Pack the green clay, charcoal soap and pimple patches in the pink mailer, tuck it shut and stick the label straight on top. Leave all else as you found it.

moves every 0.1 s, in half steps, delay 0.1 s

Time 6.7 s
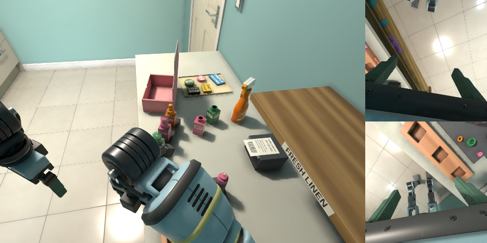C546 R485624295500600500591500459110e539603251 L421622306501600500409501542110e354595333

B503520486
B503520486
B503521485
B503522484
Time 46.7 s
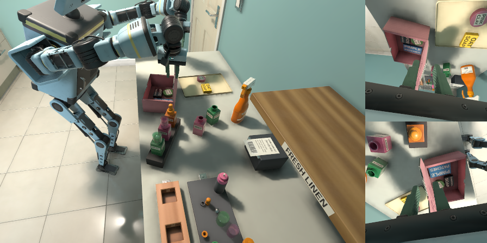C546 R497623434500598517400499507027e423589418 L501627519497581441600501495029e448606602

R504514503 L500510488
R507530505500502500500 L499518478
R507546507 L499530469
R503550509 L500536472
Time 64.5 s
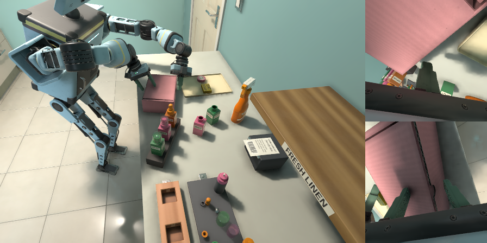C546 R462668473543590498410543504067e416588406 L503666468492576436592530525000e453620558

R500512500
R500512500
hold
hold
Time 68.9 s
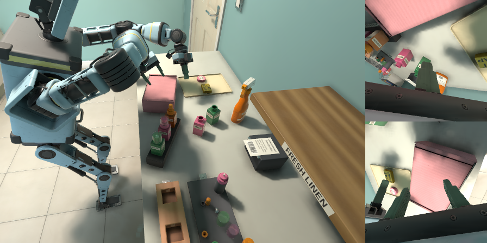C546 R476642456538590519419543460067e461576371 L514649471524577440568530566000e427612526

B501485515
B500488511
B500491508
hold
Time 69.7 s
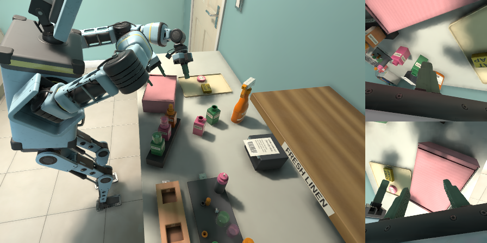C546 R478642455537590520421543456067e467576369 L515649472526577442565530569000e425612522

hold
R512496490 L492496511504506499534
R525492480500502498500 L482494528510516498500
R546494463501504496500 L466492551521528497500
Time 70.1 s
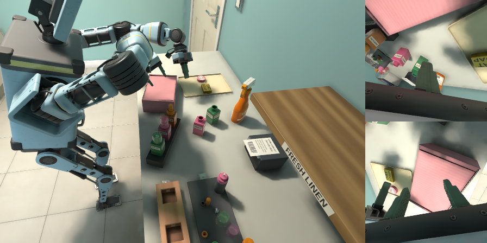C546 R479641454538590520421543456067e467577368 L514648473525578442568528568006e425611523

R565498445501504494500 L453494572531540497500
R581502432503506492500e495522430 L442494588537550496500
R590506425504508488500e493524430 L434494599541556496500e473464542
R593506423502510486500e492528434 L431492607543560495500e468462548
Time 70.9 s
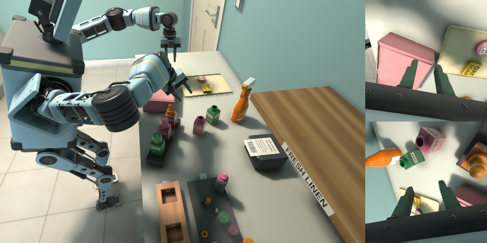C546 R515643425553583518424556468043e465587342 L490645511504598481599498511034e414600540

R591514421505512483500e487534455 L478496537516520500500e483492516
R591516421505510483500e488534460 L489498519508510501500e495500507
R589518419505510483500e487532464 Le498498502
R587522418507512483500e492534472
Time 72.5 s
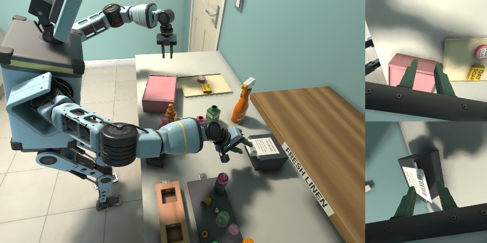C546 R575663371581558512443582492041e465609331 L486645518502600491600497497034e410597544

hold
hold
hold
hold
R516506504
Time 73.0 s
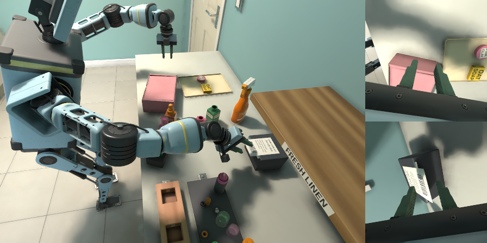C546 R576663371581558512443582492041e465609331 L486645518502600491600497497034e410597544

R533510511500498500500
R539508512
R535500507
R518492503 L500500500
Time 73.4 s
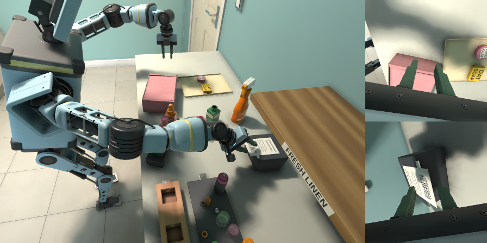C546 R582664373581558513443582491041e468610337 L486645518502600491600497497034e410598544

R500484500500500498485
R494484497
R500488498500500500474
hold
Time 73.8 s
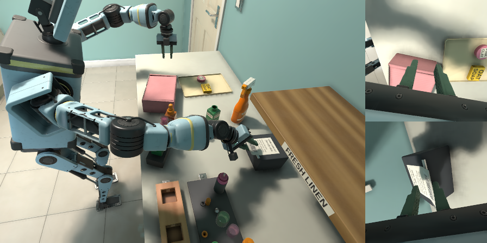C546 R583662373581557513444582491020e469610338 L486645518503600491600497497034e410598544

R502500502
R500502500
R500502500500500500489
hold
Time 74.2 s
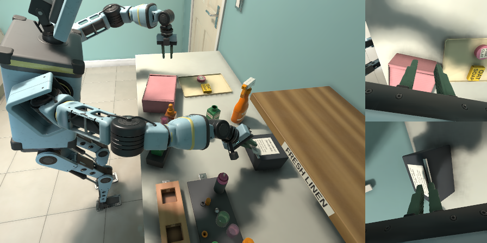C546 R583661373581557513443582491004e469609338 L486645518502600491600497497034e410598544

hold
hold
hold
hold
R504482501
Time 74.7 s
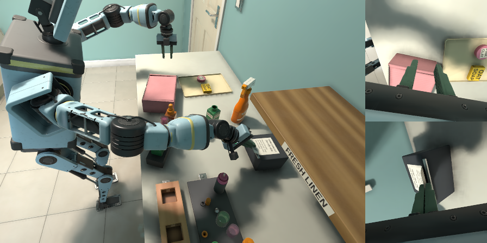C546 R583662373581557513443582491000e469609338 L486645518502600491600497497034e410598544

R504460501
R504434501
R500414500
R491398503
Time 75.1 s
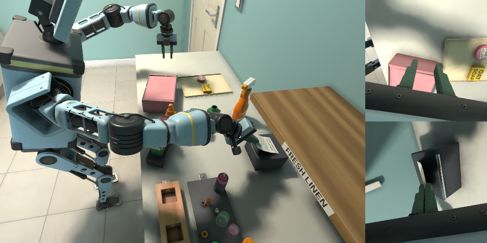C546 R584651373581557513443582491000e469607338 L486645518502600491600497497034e410598544

R480398511
R449420531
R420446548500502498500e466464460
R402468560500504498500e466472460
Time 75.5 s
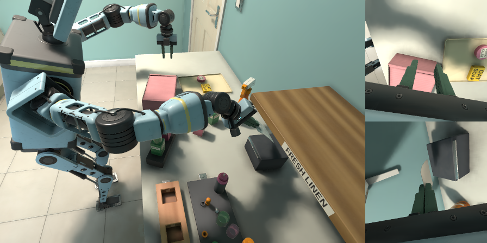C546 R576632377581557513444582491000e465599334 L486645518502600491600497497034e410598544

R395478567500506498500e472482469
R396484571500506498500e483490481
R397490575498504498500e493500491
R401490580498504498500
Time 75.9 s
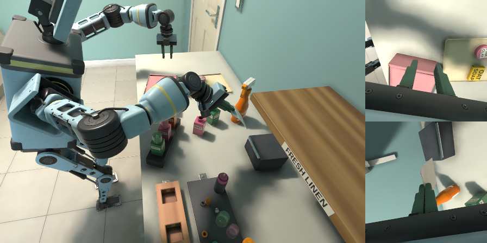C546 R554627392583555510445583493000e459595327 L486645518502600491600497497034e410598544

R406494585500504498500
R411498594501504496500
R414500598501506496500e527468561
R416502598500506498500e529462575
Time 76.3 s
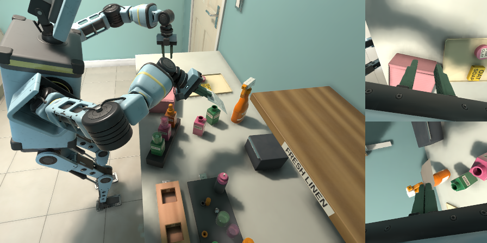C546 R534625410585553507447585495000e461592332 L486645518502600491600497497034e410597544

R418500597500506498500e528462583
R416498596500504498500e525464599
R416502596498504498500e522468607
R416502596498506498500e515466616
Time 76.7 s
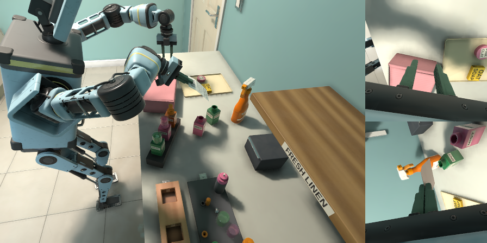C546 R515625431586551504449586497000e467584350 L486645518502600491600497497034e410597544

R416506596501506496500e503462624
R417516592501504496500e495470625
R416530586500504498500
R415540582500504498500e486502627
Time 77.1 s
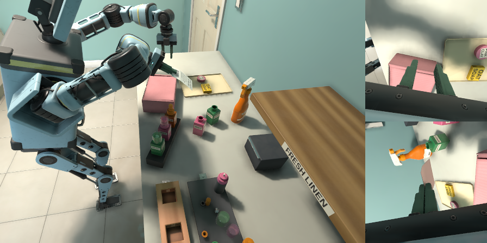C546 R497628451587549501451587499000e468577376 L486645518502600491600497497034e410597544

R415542580501504496500e464484630
R420544575500504498500e453484624
R429538566500504498500e447486607
R448530547e458494576
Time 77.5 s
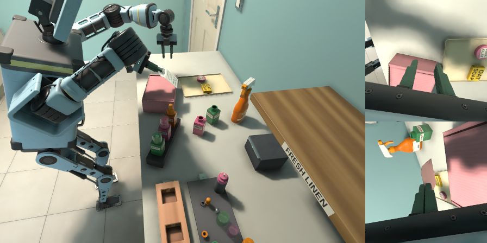C546 R479637468588548498452588501000e462575404 L486644518503600491600497497034e410598544

R469518528
R486508512500500500500
R495504503
hold
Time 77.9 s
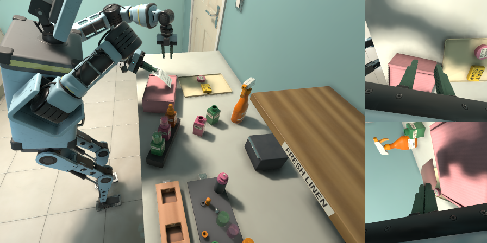C546 R473640473588547497453588501000e455575415 L486645518502600491600497497034e410597544

hold
hold
R500512500 L500502484
R498528498 L499504465
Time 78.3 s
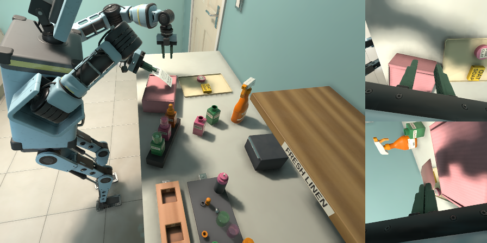C546 R473640473588547497453588502000e455575415 L486645518502600491600497497034e410598544

R490544497 L499508439
R484552496500502500500 L498510419
R478554499 L497512398502502502500e526498462
R478550501 L497512386e532496450
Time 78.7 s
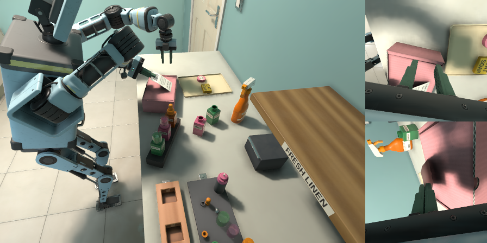C546 R471650473588547496453588502000e456580419 L485647503502600491600498497034e413598541

R482546501 L498514380e533496444
R488540500 L498516384500500502500e531502442
R492534501 L497530400e531512446
R494524501e507526507 L498546421e525518457
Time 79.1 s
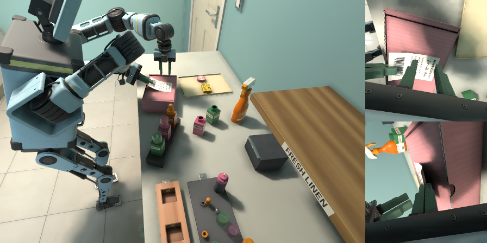C546 R467660473588547496453588502000e455586424 L485650478500600492600499496034e420597529

R498514502e508520501 L499556455e516524478
Re504508499 L500558486e509528495
R500498500 L502542500
L500526502
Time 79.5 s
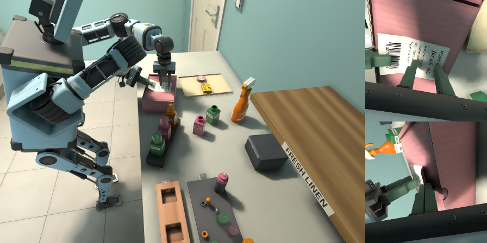C546 R467662473588547496453588502000e456590426 L484662470500600492600499496034e424602523

L500512502
hold
hold
R500496500500500498513
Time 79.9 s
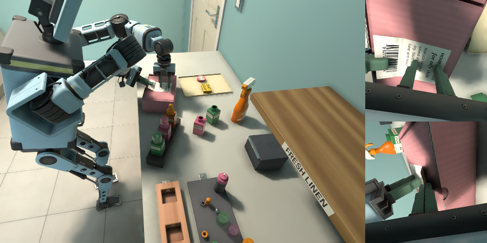C546 R466662473588547496453588502000e456590425 L484663470501600491600499496034e424604524

R500492500 L500506502
hold
R496496501 L500506500500500500500
R486492502 L500506500501500496500
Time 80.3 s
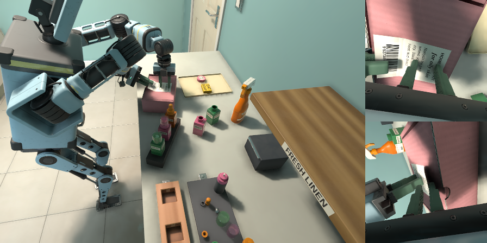C546 R466661473588547496453588502013e456589425 L484663470501600491600499496034e424604524

R476486498500500502527 L500506500499500494500
R470478483499500506500e495476491 L500506502499500492500
R473472464500500510500e491450476 L500502502499500494500
R488470433501500518500e495418443 L500492502
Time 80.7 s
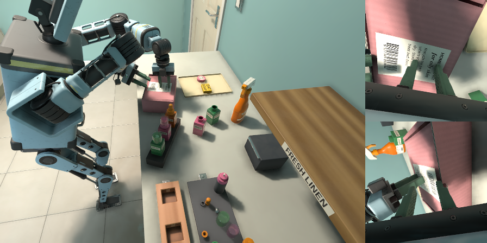C546 R461657470587549497451587502040e455587425 L484663470506599491600493497034e423603526

R500472409502500527500e519424402 L494480501
R508470398501500531500e538448372 L472478500
R508474396501500531500e542468357 L447490500
R506476408500500528500e537490362 L449504502
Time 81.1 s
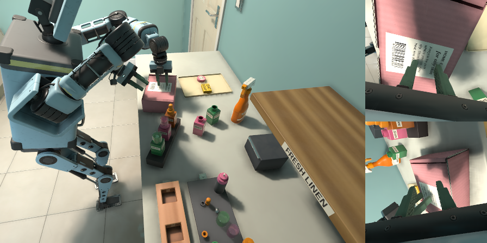C546 R461651451576565498435576502040e458572406 L480660470507599491600493496034e421601528

R504478424500500524500e529504377 L463514502
R505486444500502516500 L482522501500500500500
R505492464500502510500 L494522501
R502496484
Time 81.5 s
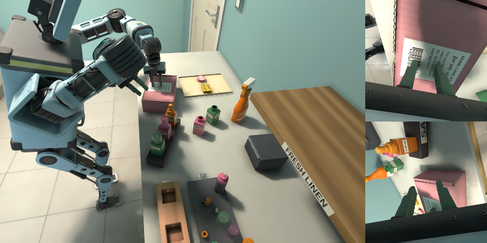C546 R462647436565576498424565503040e465571381 L473663470507599491600492497034e418600534

L500508502
hold
hold
hold
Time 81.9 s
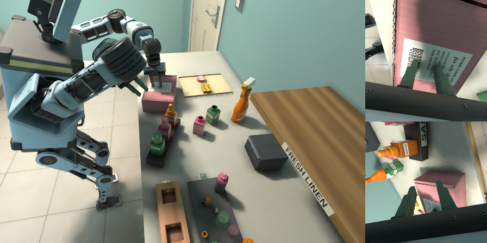C546 R462646435564577498424564503040e465572377 L473663470507599491600492497034e418601534

hold
R502500502
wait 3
L500488502
L501468506502500500506
L505442523
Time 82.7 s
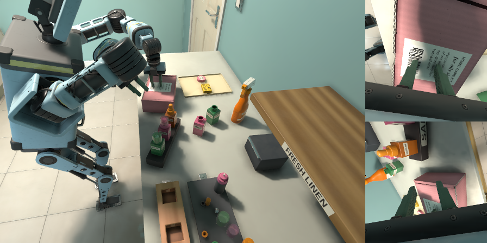C546 R463647435564577498424564503040e465572377 L473661471507599491600493497034e418601534

L507430546e479470521
L512442581500500502500e471474534
L516464610499502504500e467490543
L519474624499500504500e467502545
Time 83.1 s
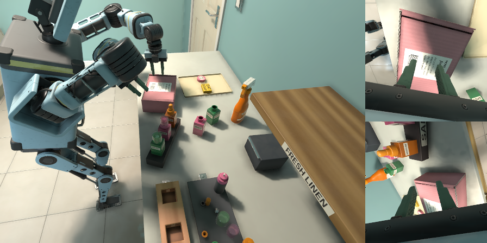C546 R462646435564576498424564503040e465572377 L475649484506599492600493496040e414595538

L517476624499500504500e470504540
L515476614499500504500e475504531
L513480599e483498520
L511484573502500502500e488498510
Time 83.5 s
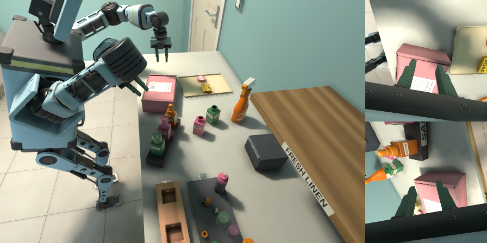C546 R463646435564576498424564503040e465572377 L479644509504599491600496496040e407596547

L507490548
L505496521
hold
hold
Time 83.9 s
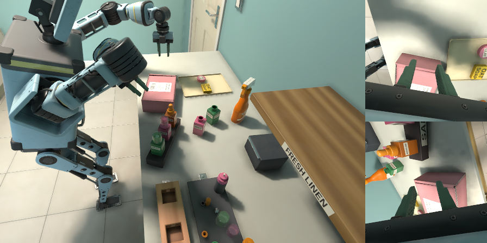C546 R463646435564576498424564503040e465572377 L481642518503600491600497496040e406596548

hold
hold
hold
L500500500
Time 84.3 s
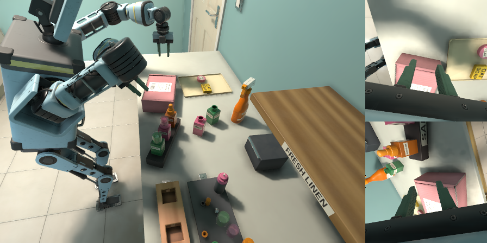C546 R463646435564576498424564503040e465572377 L481642518503600492600497496040e406596548

hold
hold
hold
hold
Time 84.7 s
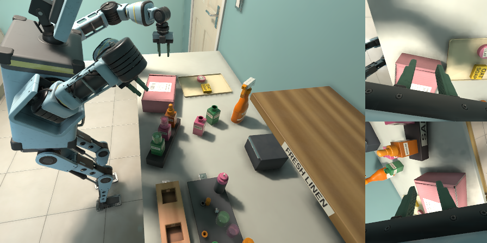C546 R463646435564576498424564503040e465572377 L481642518503600492600497496040e406596548

done
